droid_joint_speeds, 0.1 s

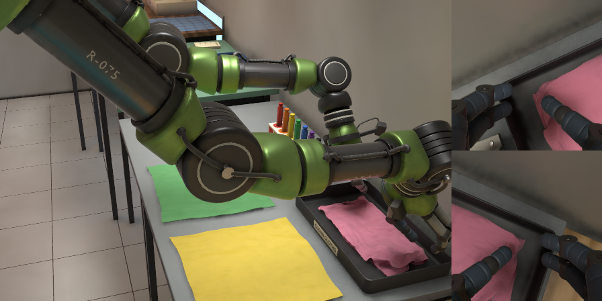R joints -1 35 52 34 -83 50, 741 -150 67, 46 0 -89, 44 -87 23, 30, tips 0 -25 146, 12 23 147, -12 23 146. L joints -8 37 48 34 -78 54, 743 74 66, 45 0 -89, -45 -87 -22, 30, tips 0 24 146, 12 -23 147, -12 -23 147. Torso joints 683. Base. Camera 180 -770 634, 26 85 -46, 96 -29 0

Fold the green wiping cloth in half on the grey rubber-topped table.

[0.00, -0.28, 0.74, -0.01, -0.39, 0.26, 0.76, 0.000, 0.000, 0.000, 0.000, 0.000, 0.000, 0.000, 0.000, 0.000, -0.01, -0.27, 0.75, -0.03, -0.39, 0.27, 0.76, 0.000, 0.000, 0.000, 0.000, 0.000, 0.000, 0.000, 0.000, 0.000, 0.000, 0.000, 0.000, 0.00]
